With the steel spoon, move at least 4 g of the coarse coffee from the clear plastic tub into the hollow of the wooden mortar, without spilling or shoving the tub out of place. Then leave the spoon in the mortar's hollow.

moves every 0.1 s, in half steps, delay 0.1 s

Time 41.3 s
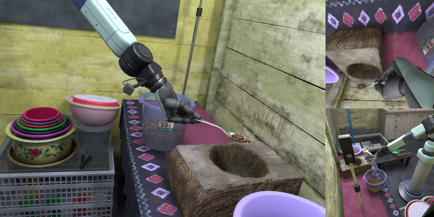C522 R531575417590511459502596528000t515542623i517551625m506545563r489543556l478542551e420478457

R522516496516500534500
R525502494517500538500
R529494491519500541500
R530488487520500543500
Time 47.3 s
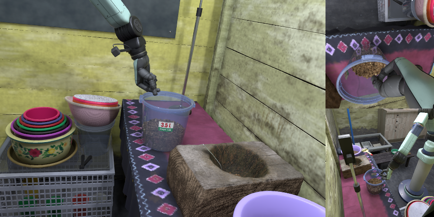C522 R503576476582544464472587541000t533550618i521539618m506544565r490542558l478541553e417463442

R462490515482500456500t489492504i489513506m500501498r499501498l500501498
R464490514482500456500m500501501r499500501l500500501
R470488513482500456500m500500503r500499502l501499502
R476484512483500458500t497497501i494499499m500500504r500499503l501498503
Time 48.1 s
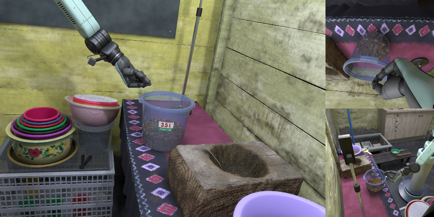C522 R494569480592496461514596524000t526543622i526550625m506544567r490542560l479541554e388469477

Rt497516492i495482490m500500497
Rt495506497i495492496m500500497r500501498l500501498
Rt494497500i490499500r500501498
Rt493494501i489502501m500501498
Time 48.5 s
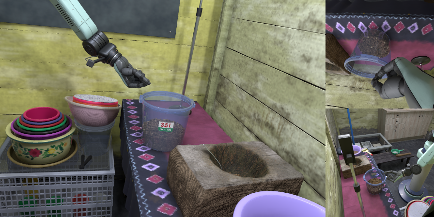C522 R493569480592491461518596522000t527546621i523553625m506544563r490543557l478542551e386471479

R503498491501500504500t497493501i496503501m500501500
R510494476500498510500t498489501i495508501m500499504r500498503l500499501
R522488450501496520500t498486502i495512501m500498510r500498506l501497505
R534482425501492530500t497487502i495513501m500499508r500498509l501497507
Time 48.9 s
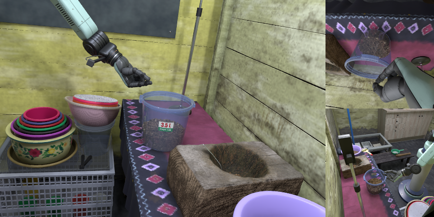C522 R494569479592493461517596522000t521538622i516557627m507545563r490543556l478542550e387469478

R543476407500490538500t497492501i496508499r500499507
R547472397501488544500t498498501m500500502
R549472392502488546500m500500502r500500502l500500502e587430329
R552474390502488546500t499501501m500500502e585446319
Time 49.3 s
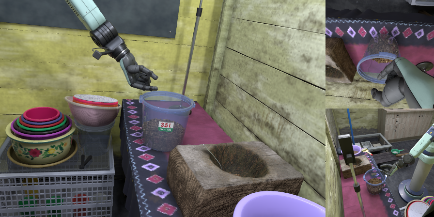C522 R500566466593511465496597522015t518526623i514569627m507544571r490540565l479539557e396459462

R554482387502488546500t499501500m500500502r500500501l500500502e580470326
R557498383502488546500t499501500e580494328
R557514381502488546500t499501500m500500502e583516334
R558532377502486546500e585540344
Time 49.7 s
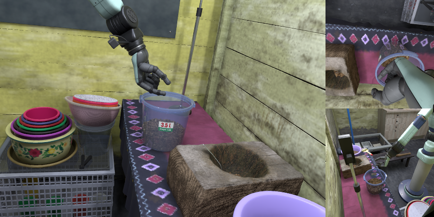C522 R508564447589536471470593522015t517527624i514570627m507544573r490540566l478539559e410452433

R560542376502486546500t499501500e583558354
R560546376503488544500e577574369
R556546385503490540500e569580391
R545540405501492532500
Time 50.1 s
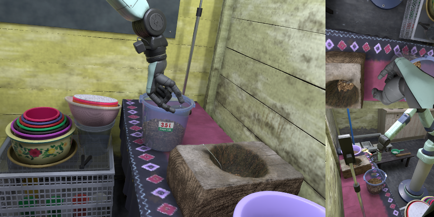C522 R518571427578558478445581520014t516528624i514570627m507544575r490540566l478539560e423460408

R533530430500494524500
R518518460
hold
hold
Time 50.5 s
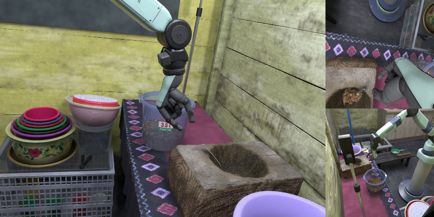C522 R524577414568570481432571519014t515528624i514570627m507544575r490540566l478539560e431471397

hold
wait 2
R514510498
R527520493
R545536490
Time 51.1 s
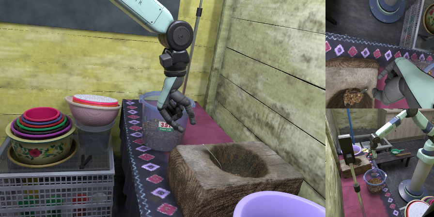C522 R524577413568571481432571519014t515528624i514570627m507544575r490540566l478539560e431471397

R553542487
R553542489
R545536488
R527524493
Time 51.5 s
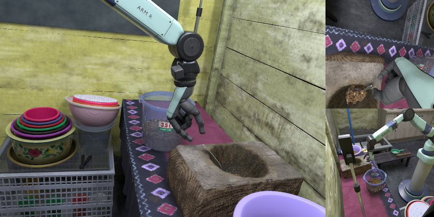C522 R532583411568571481432571519014t515528624i514570627m507544575r490540566l478539560e437480398

hold
R504502499
hold
hold
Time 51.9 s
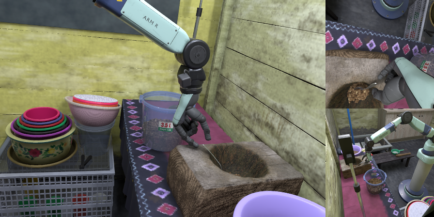C522 R535586411568571481432571519014t515528624i514570627m507544575r490540566l478539560e439485398

hold
hold
hold
hold
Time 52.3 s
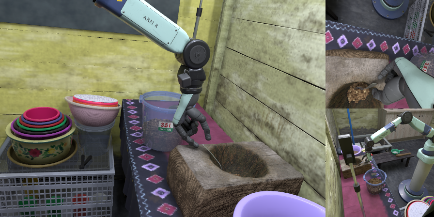C522 R536586411568571481432571518014t515528624i514570627m507544575r490540566l478539560e439485398

hold
hold
hold
hold
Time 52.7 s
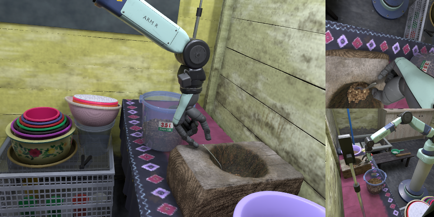C522 R535586411568571481432571519014t515528624i514570627m507544575r490540566l478539560e439485398

R504502499496496501500
R510502500492494499500
R516506499486490500500
R518506501484490499500
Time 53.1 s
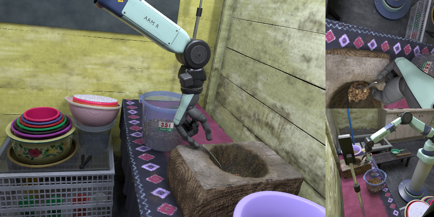C522 R536586410569570481432571515014t515528624i514570627m507544575r490540566l478539560e440485399

R518506499484490499500
R516504499486492498500
R510502500490494500500
hold
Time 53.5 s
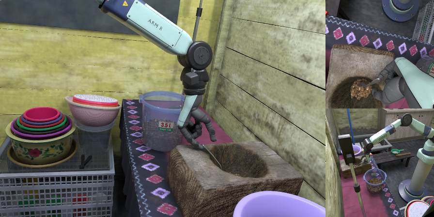C522 R539587410570568479431573505014t515528624i514570627m507544575r490540566l478539560e441488403

hold
Rt499503501i498491500
hold
Rt500504500i499489499
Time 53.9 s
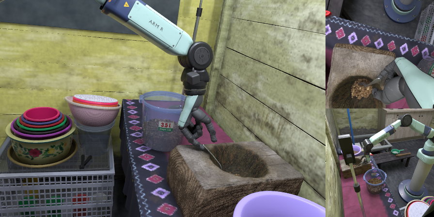C522 R540587410570568478431572503011t515529625i514567628m507544575r490540566l478539560e442489404

Rt500506499i499490498
Rt500506499i499492498
Rt500504500i499494499
Rt500503500i499496499
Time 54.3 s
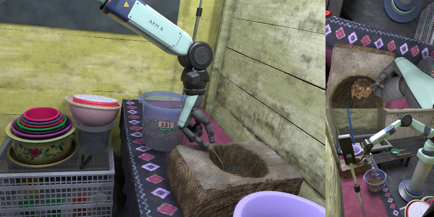C522 R540587410570568478431572503000t515536624i516555626m507544575r490540566l478539560e442489404

Rt500503500i499497499
Rt500504500i500498499
Rt500504500
Rt500505500
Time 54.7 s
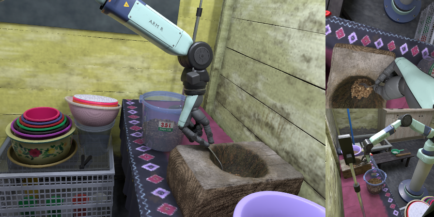C522 R540587410570568478431572503000t515539624i516552625m507544575r490540566l478539560e442489404

Rt500505499i500495499m500500499
Rt502518492i503481492m500500497r500500498l501500498
Rt503523489i504474488r500500497
Rt502514494i502484493m500500497l501501497
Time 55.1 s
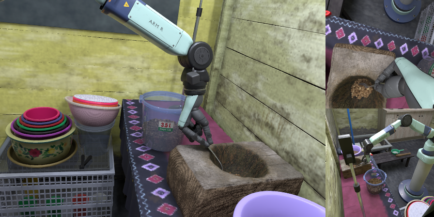C522 R540587410570568478431572503000t515542624i518551626m507544573r490540565l479539559e442489404

Rt501504498i498494498m500500497r500500497l501501497
Rt501501499i497497499m500500497r500500497
Rt500501499m500500497r500500497l500500498
Rm500500497r500501498l500500498
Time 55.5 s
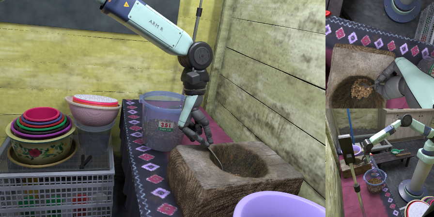C522 R540587410570568478431572503000t514540624i517551626m507544569r490540561l479540555e442489404

Ri500497499m500500498
Rl500501500
Rm500500501l500500501
hold
hold
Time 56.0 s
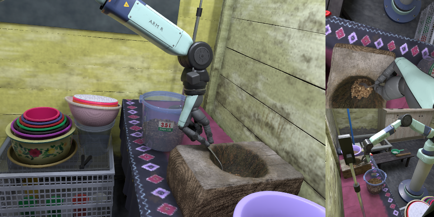C522 R540587410570568478431572503000t514539624i517550625m507544567r490541560l479540554e442489404

Rr500500501
Rt501503499
Ri500498500
hold
hold
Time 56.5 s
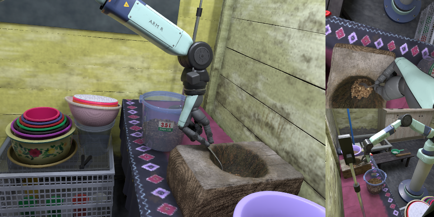C522 R540587410570568478431572503000t514539624i517551625m507544568r490541561l479540555e442489404

hold
hold
Rt501503499
hold
hold
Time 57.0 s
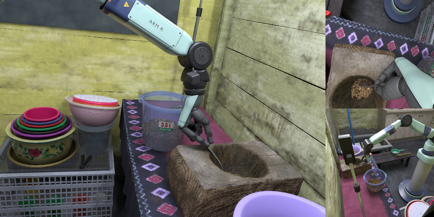C522 R540587410570568478431572503000t514540624i517551625m507544568r490541561l479540555e442489404

hold
hold
hold
hold
hold
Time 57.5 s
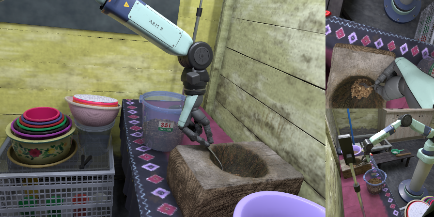C522 R540587410570568478431572503000t514540623i517551625m507544568r490541561l479540555e442489404

hold
R496496501t501501499i500499500m500500501
R492494503t501497500i500505501m500500503r499500502l500500502
R487490506498502500500t501492500i499511501m500500505r500499505l500500503
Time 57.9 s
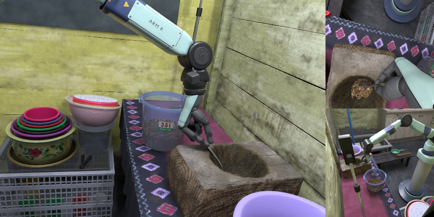C522 R539587410570568478431572503000t514539623i517552626m507544568r490541561l479540555e442489404

R486490513496504501500t501491501i499511501m499500505r500499505
R488494522490510500500t500494501i499510500r500499503l500500502
R493498530486516500500m500500502
R497506531484518501500
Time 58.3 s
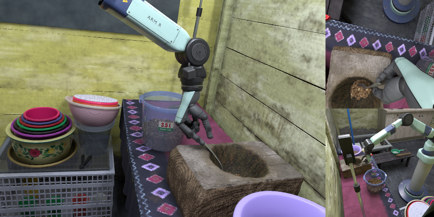C522 R537586413569567474431573503006t515531624i516560627m506544574r490540566l478540558e441487406

R498506527486516500500t500501500i499502499l500499501
R499506516490510502500
hold
R500500502498502500500
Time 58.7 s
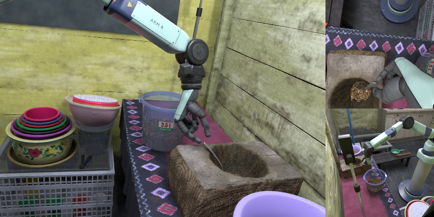C522 R537587416566565463431572503007t515532624i515562626m507544575r490540566l478539559e442490414

Rl501500500
hold
hold
hold
Rt500501500
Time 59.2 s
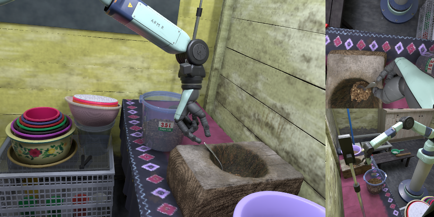C522 R537586416566565462431572503007t515532624i515562626m507544575r490540566l479539559e442490414

hold
hold
hold
hold
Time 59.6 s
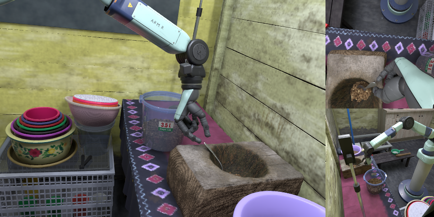C522 R537586416566565462431572503006t515533624i515562626m507544575r490540566l479539559e442490414

hold
hold
hold
hold
R506504497
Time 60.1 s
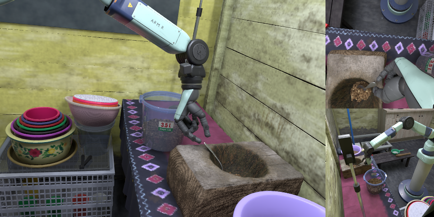C522 R537586416566565462431572503006t515533624i515562626m507544575r490540566l479539559e442490414

R509508494
R513512492
R515514491
R517512491
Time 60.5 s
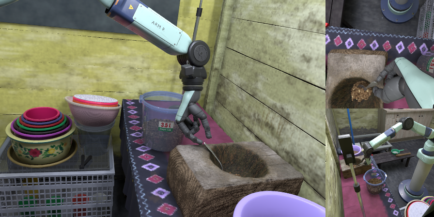C522 R538587416566565462431572503006t515533624i515562626m507544575r490540566l479539559e443492414

R515510493t500504500i500496500
R510508496
Rt500504500i500496500
R500502500t500504500i500495500
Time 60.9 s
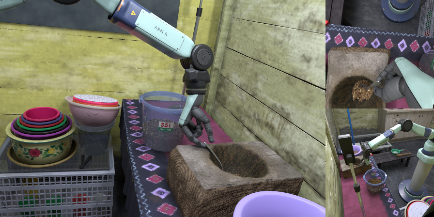C522 R540589414566565462431572503002t515535624i516560626m507544575r490540566l479539559e444496414

R498502498t500504500i501495500
Rt500504500i501495500
R498502498t500504500i501495500
Rt501506498i501492497m500500499
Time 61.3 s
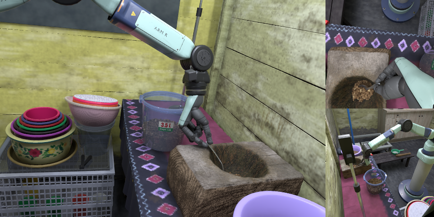C522 R540590414566565462431572503000t515540624i516555626m506544575r490540566l479539559e444496414

Rt503522490i505476488m500500497r500501498l500500498
Rt505534481i507466479r500500497
Rt506537478i508467478m500500497l501500497
Rt506537478i508465477m500500497r500500497
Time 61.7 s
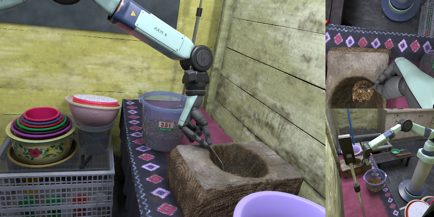C522 R540590414566565462431572503000t515542624i517550625m507544572r490540564l479539558e444496414

Rt507537478m500500497r500500497l501501498
Ri508464476m500500497r500500497l500500498
Rt507538477i508463475m500500497r500500497l500500498
Rm500500497l500500498
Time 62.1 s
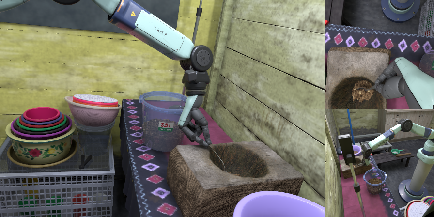C522 R540590414566565462431572503000t514542623i517551625m507544569r490540561l479540555e444496414

Rt508539476i509462474m500500497r500501497l500501498
Rt508539475i509462473m500500497l500501498
hold
Rm500501498r500501499l500501499
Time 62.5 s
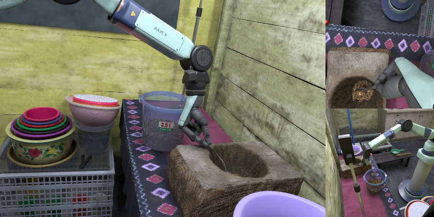C522 R540590414566565462431572503000t514543623i517551625m507544565r490541558l479540552e444495414

hold
hold
Rr499501499l500501499
hold
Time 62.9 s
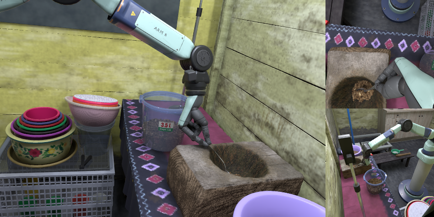C522 R540590414566565462431572503000t514543623i517551625m507545563r490541557l478541551e444495414

hold
R502494500506504501500
R504486499513510502500
R508476497521518505500
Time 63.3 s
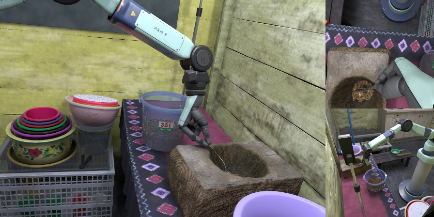C522 R540590414566565462431572504000t514543623i517551625m507545563r490542556l478542551e444495414

R510470496527522506500
R509466494532526507500
R511466494534526506500t511527483i506475481r500501500
R513466492534526506500t510521487i504484488
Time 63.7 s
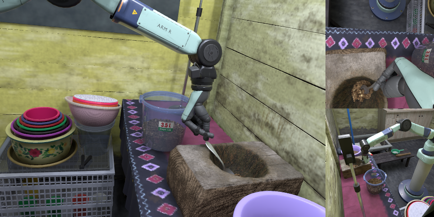C522 R541586414560572465431569522000t510557616i520532615m506546562r490542556l478542551e444497409

R514466489536526506500
R516464489536528506500i504484487
R516464487536528506500
R512464490531526505500t509519489
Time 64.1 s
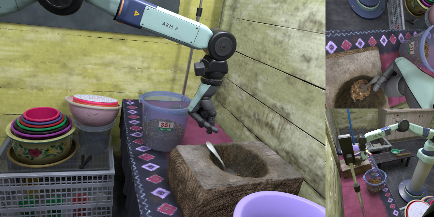C522 R543580412552580471433559545000t510559615i520532616m506547563r490543556l478542551e445500403

R507462491526520500500t508515491i503487490m500499499r500501499l500500499
R492458499514512489500t507508495i502494495m500501498r500501498l500501498
R475452506503506479500t504479508i497521510m500497511r500497510l501497509
R465454510496500476500t503478508
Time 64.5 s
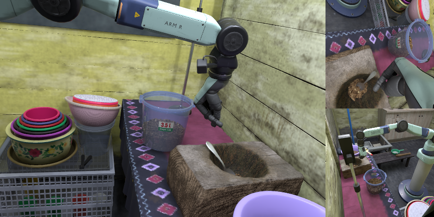C522 R544574411548585478440550562000t511559615i520532616m506548563r490543555l478542550e445501398

R465462510492498477500t503478508i498519509
R477478508t504484505i500513506
R489490504497498492500t504486504
Rt504491503i500508503
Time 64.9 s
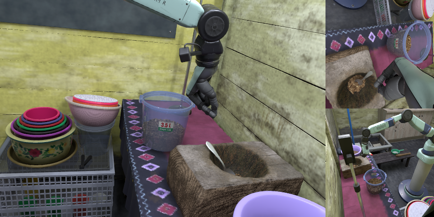C522 R539567413559577475447560560000t508544621i519545624m506544574r490540566l479539559e437482394

Rt502499501
Ri499501500
R500500500t501503500
Rt501503500
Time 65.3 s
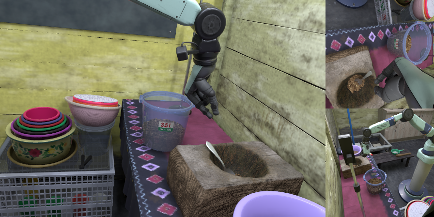C522 R539567413560576476447560560000t513536624i519552626m506544574r490540566l479539559e437481394

Rt501503500
Rt501499500i499500500
Rt502515494i502483493m500500499r500500499l500500499
Rt505530485i505467481m500500497r500500497l501500497
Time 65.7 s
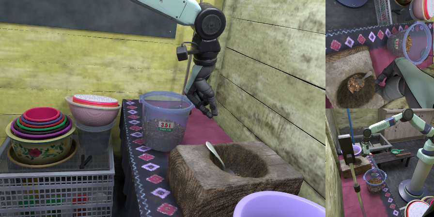C522 R539567413560576476447560560000t514538624i518552626m506544574r490540566l479539559e437481394

Rt507538477i510462473
Rt506530484i508470481m500500497r500500497l501501497
Rt506521489i506478487m500500497r500500497l501501497
Rt507510495i504489494m500500497
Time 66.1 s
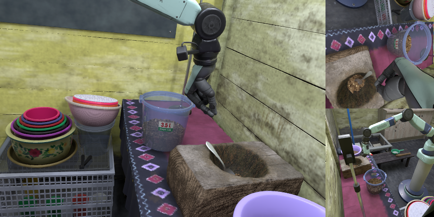C522 R539567413560576476447560560000t509544621i518544623m506544571r490540563l479539556e437481394

Rt505493503i500510505m500500497r500500497l500500498
Rt504487506i499516507m500500497r500501497l500500498
Ri500514506m500500497l500500498
Rt504490504l500501499
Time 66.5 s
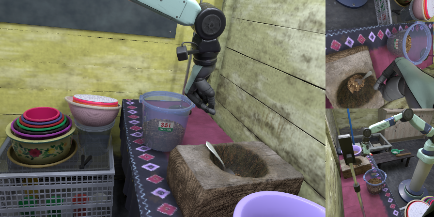C522 R539567413560576476447560560000t509548619i519537619m506544567r490540559l479540553e437481394

Rt504493503m501500500r500501500l500501501
R498502502i501508503m500500501r500501501l500500501
R495514507495502497500t503491503i501511504m500500503r500500502l500500502
R492532514489502494500t503487503i500517505m499500506r500499504
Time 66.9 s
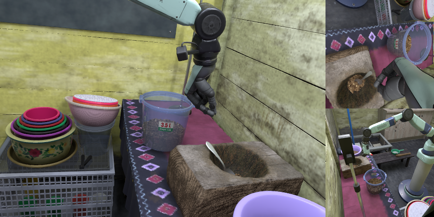C522 R539567413560576476447560560000t509544621i520544622m507544566r490541559l478541553e437481394

R487552520482504491500t503486503i500519504m500499507l500499506
R484566525480504489500t501492501i498512501m500500506
R484570523480504489500t501497501r500500502
R489568520482504491500t501500500i498501500r500500502
